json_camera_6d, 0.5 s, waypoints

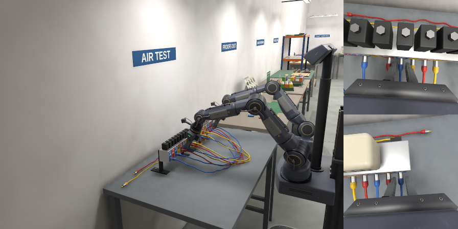R 324 85 1989, -31 84 45, 51 -25 82, 24. L 95 196 1618, -33 82 46, 52 -25 82, 24. Base. Camera 746, -4 -96 -27
{"right": {"position": [0.324, 0.085, 1.989], "rotation": [-0.804, -0.485, 0.345, 0.506, -0.253, 0.824], "gripper": 0.024}, "left": {"position": [0.095, 0.196, 1.618], "rotation": [-0.790, -0.507, 0.344, 0.518, -0.252, 0.817], "gripper": 0.024}, "base": [0.000, 0.000, 0.000]}

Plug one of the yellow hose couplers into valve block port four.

{"right": {"position": [0.330, 0.059, 1.979], "rotation": [-0.803, -0.486, 0.344, 0.506, -0.253, 0.825], "gripper": 0.024}, "left": {"position": [0.115, 0.151, 1.599], "rotation": [-0.904, -0.377, 0.200, 0.351, -0.389, 0.852], "gripper": 0.024}, "base": [0.000, 0.000, 0.000]}
